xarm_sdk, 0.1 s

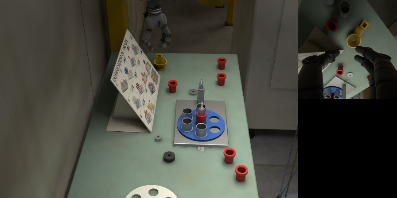R 751 -522 970, -2 1 -100, -84 -54 1, 45, tips 0 -34 176, 15 33 178, -15 33 178. Base. Camera 763 1291 2009, 2 -80 -60, -100 0 -3
arm.set_servo_cartesian([751.2, -521.7, 969.7, 179.4, 1.2, -57.0])
arm.set_gripper_position(249)
arm.move_thumb(0.0, -34.4, 176.2)
arm.move_index(15.2, 32.6, 177.7)
arm.move_middle(-15.2, 33.0, 177.7)
base.move(0.0, 0.0, 0.0)

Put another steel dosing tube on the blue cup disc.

arm.set_servo_cartesian([785.0, -560.8, 953.6, 179.8, 0.2, -55.0])
arm.set_gripper_position(250)
arm.move_thumb(0.0, -33.8, 176.1)
arm.move_index(15.2, 32.4, 177.6)
arm.move_middle(-15.2, 33.2, 177.6)
